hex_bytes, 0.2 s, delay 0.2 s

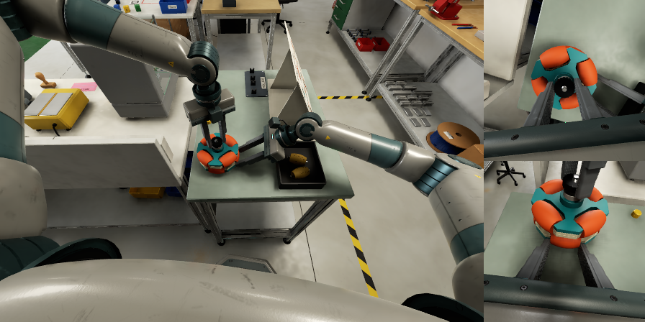R -5 564 396, -77 64 4, 5 0 100, 55. L -85 481 402, 0 100 0, 87 0 49, 39. Base. Head 8 56. Camera 589, 0 83 55, 100 0 0

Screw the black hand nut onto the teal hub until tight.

800800800800800800A5E8017FC801804800D3CCC9800800800800800
